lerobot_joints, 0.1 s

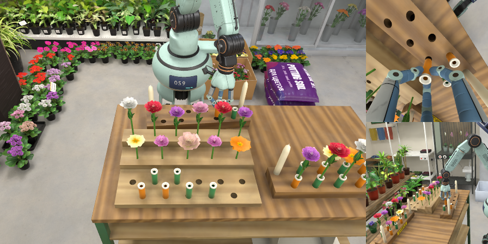R joints -20 19 118 -10 35 -79, 410 133 120, 8 -4 -100, -30 95 -7, 14, tips 0 -17 146, 13 7 145, -13 7 145. Torso joints 305. Base. Camera 1262 -60 820, -73 4 -69, 3 100 3
{"j1.pos": -20.0, "j2.pos": 18.6, "j3.pos": 118.1, "j4.pos": -10.3, "j5.pos": 34.9, "j6.pos": -79.3, "grip.pos": 10, "thumb_x.pos": 0.0, "thumb_y.pos": -16.6, "thumb_z.pos": 146.0, "index_x.pos": 12.5, "index_y.pos": 7.1, "index_z.pos": 145.4, "middle_x.pos": -12.7, "middle_y.pos": 7.1, "middle_z.pos": 145.1, "t1.pos": 304.7, "forward.pos": 0.0, "left.pos": 0.0, "turn_left.pos": 0.0}

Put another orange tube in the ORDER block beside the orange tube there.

{"j1.pos": -20.3, "j2.pos": 19.7, "j3.pos": 118.4, "j4.pos": -11.7, "j5.pos": 33.6, "j6.pos": -77.8, "grip.pos": 0, "thumb_x.pos": 0.0, "thumb_y.pos": -4.8, "thumb_z.pos": 140.7, "index_x.pos": 0.1, "index_y.pos": -2.1, "index_z.pos": 137.6, "middle_x.pos": -0.7, "middle_y.pos": -1.0, "middle_z.pos": 138.2, "t1.pos": 304.7, "forward.pos": 0.1, "left.pos": 0.0, "turn_left.pos": 0.0}
